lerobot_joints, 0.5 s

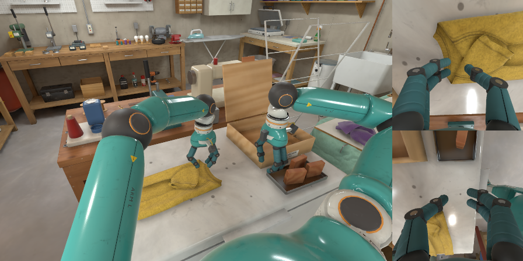R joints 128 102 -72 130 -62 98 59, 367 -287 976, 0 0 -100, -100 1 0, 35, tips 0 -27 145, 12 25 146, -12 25 147. L joints 152 15 -115 60 -41 74 144, 518 -130 913, 0 0 -100, 10 99 0, 25, tips 0 22 145, 12 -21 146, -12 -21 146. Torso joints 355. Base. Camera -8 133 1424, 77 -35 -53, -41 -91 0
{"right_j1.pos": 127.7, "right_j2.pos": 101.9, "right_j3.pos": -71.9, "right_j4.pos": 129.7, "right_j5.pos": -62.2, "right_j6.pos": 97.6, "right_j7.pos": 59.4, "right_grip.pos": 28, "right_thumb_x.pos": 0.0, "right_thumb_y.pos": -26.6, "right_thumb_z.pos": 145.4, "right_index_x.pos": 11.5, "right_index_y.pos": 25.2, "right_index_z.pos": 146.4, "right_middle_x.pos": -11.5, "right_middle_y.pos": 25.3, "right_middle_z.pos": 146.6, "left_j1.pos": 151.5, "left_j2.pos": 15.3, "left_j3.pos": -115.2, "left_j4.pos": 60.3, "left_j5.pos": -41.0, "left_j6.pos": 74.1, "left_j7.pos": 144.4, "left_grip.pos": 20, "left_thumb_x.pos": 0.0, "left_thumb_y.pos": 21.5, "left_thumb_z.pos": 145.1, "left_index_x.pos": 11.5, "left_index_y.pos": -20.7, "left_index_z.pos": 146.2, "left_middle_x.pos": -11.5, "left_middle_y.pos": -20.7, "left_middle_z.pos": 146.2, "t1.pos": 355.0, "forward.pos": 0.0, "left.pos": 0.0, "turn_left.pos": 0.0}

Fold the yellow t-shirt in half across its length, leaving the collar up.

{"right_j1.pos": 127.7, "right_j2.pos": 101.9, "right_j3.pos": -71.9, "right_j4.pos": 129.7, "right_j5.pos": -62.2, "right_j6.pos": 97.6, "right_j7.pos": 59.4, "right_grip.pos": 28, "right_thumb_x.pos": 0.0, "right_thumb_y.pos": -26.8, "right_thumb_z.pos": 145.5, "right_index_x.pos": 11.5, "right_index_y.pos": 25.5, "right_index_z.pos": 146.3, "right_middle_x.pos": -11.5, "right_middle_y.pos": 25.6, "right_middle_z.pos": 146.4, "left_j1.pos": 150.0, "left_j2.pos": 11.1, "left_j3.pos": -116.1, "left_j4.pos": 55.7, "left_j5.pos": -39.9, "left_j6.pos": 73.7, "left_j7.pos": 150.3, "left_grip.pos": 20, "left_thumb_x.pos": 0.0, "left_thumb_y.pos": 21.8, "left_thumb_z.pos": 145.2, "left_index_x.pos": 11.5, "left_index_y.pos": -20.5, "left_index_z.pos": 146.0, "left_middle_x.pos": -11.5, "left_middle_y.pos": -21.4, "left_middle_z.pos": 146.1, "t1.pos": 355.0, "forward.pos": 0.0, "left.pos": 0.0, "turn_left.pos": 0.0}
